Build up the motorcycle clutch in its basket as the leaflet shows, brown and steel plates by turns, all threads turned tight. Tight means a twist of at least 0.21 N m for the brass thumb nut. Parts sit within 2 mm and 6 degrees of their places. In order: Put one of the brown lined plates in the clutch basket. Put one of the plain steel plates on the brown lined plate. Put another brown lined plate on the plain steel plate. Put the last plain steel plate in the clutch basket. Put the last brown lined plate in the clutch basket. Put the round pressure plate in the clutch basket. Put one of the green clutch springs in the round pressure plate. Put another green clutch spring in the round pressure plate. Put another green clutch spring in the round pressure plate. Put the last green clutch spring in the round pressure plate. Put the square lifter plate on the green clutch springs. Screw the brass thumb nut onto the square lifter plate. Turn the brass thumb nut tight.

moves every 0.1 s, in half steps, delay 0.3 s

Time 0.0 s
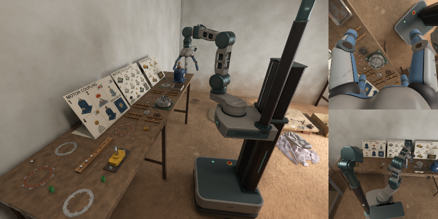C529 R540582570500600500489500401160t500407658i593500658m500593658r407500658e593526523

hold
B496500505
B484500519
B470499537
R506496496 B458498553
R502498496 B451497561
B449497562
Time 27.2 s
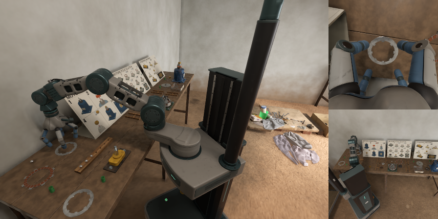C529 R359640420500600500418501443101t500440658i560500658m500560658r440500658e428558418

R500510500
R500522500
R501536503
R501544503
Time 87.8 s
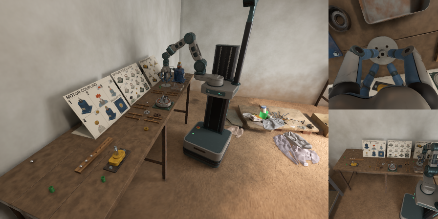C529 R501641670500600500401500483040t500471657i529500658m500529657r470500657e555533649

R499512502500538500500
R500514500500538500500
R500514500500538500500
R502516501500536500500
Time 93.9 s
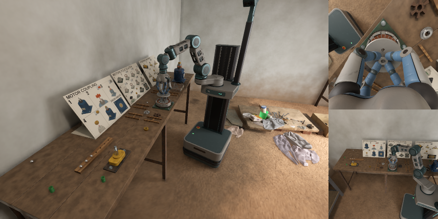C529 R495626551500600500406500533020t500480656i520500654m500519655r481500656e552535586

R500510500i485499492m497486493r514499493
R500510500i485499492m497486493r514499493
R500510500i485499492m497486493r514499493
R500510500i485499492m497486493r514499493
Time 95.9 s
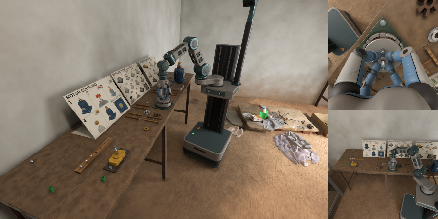C529 R495638551500600500406500534020t500480656i520500654m500519655r481500655e549537584

R500510500t499510495i485498492m497487493r515498493
R500510500t499510495i485498492m496487493r515498492
Rt499510495i485498492m496487493r515498492
R500498500i485498492m496487494r515498493
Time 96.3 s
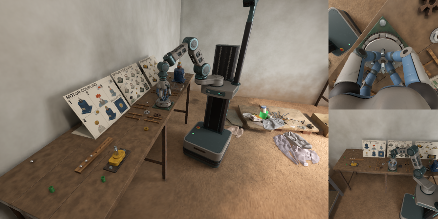C529 R495640551500600500406500534020t500480656i520500654m500519656r481500656e547538583

Rt499510495i485498492m496487493r514498492
Rt499510495i485498492m496487493r515498492
Rt499510495i485498492m496487493r515498492
Ri485498492m496487494r515498493
Rt499510495i485498492m496487494r515498492
R500500500t499509496i487499493m497488494r513498493
Rt500504498i494499497m498495497r506499497
R502500501t500499500i501500500m500501500r499500500
Rt500497500i502500500m500503500r497500500
Ri502500500
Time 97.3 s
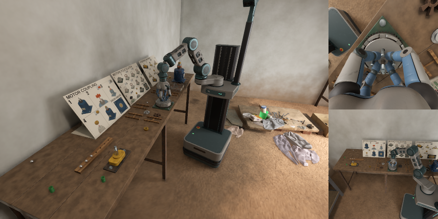C529 R495641551500600500406500534021t500480656i520500654m500519656r481500656e547538583

hold
Rt500498500i502500500m500502500r498500500
R500494500t500495501i507500502m500506501r493500501
R500484500t500494501i506500502m500507501r493500501
R500464500t500495501i505500502m500506501r494500501
R500446500t500500501i502500502m500500501r500500501
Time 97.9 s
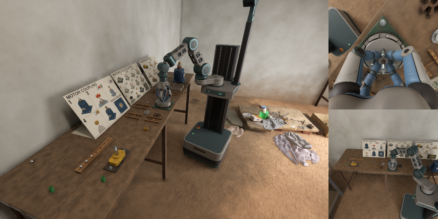C529 R495641551500600500406500534027t500476656i523500654m500522656r478500656e548538583

R499442502t500501500i500500501m500498500r502500500
R499450506t500500501i501500501m500500501r500500501
R497464523t500502499i496500499m500496499r504500499
R496478544t500500501i499500500m500500501r500500501
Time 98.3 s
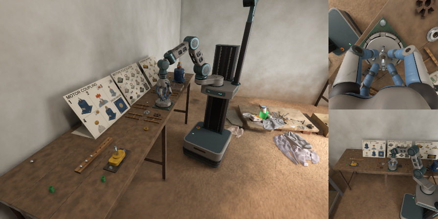C529 R495632551500600500406500534037t500472657i529500657m500528657r472500657e551536585

R494492569500502500500t500503499i495500498m500495498r505500498
R492500588t500500501i500500501m500501501r499500501
R491506601t500501500i499500501
R491508605m500502501r498500501
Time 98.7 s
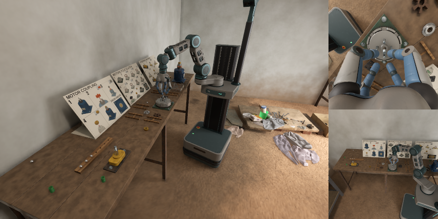C529 R494626558500600500406500534034t500473657i527500657m500526657r474500657e553533591

R491510605
R488510606
R490510607
R491512605
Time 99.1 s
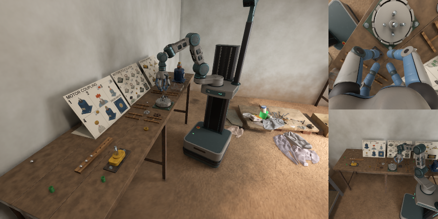C529 R492627576500600500406500534033t500473657i526500658m500526658r474500658e554532599

R491512605
R491512605
R491512605
R489512604
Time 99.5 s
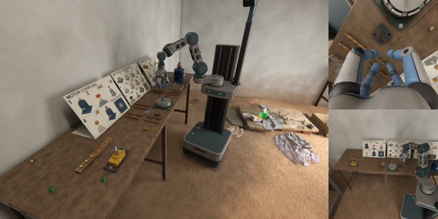C529 R490630602500600500406500534034t500474657i526500658m500526658r474500658e553531613

R489510604
R491510605e488510558
R492510597
R492512588
